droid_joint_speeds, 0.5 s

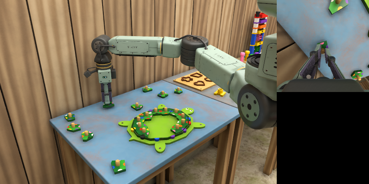R joints 27 97 -92 67 -83 91 -19, 857 81 40, 0 0 -100, -86 51 0, 11. Torso joints 572. Base. Camera 28 551 497, 72 -56 -41, -63 -78 -3

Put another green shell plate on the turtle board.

[0.37, 0.13, 0.15, 0.69, 0.14, 0.06, 0.27, 0.94, 0.000, 0.000, 0.000, 0.000]
